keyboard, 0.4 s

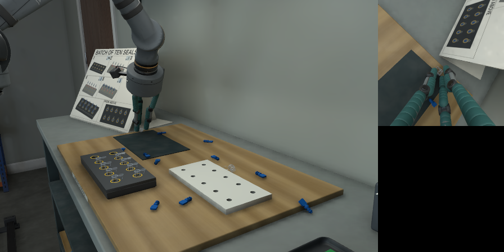R -160 241 982, -20 88 43, -42 -47 78, 20. Base. Camera 278, -1 25 97, 100 4 0

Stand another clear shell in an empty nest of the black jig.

> f3
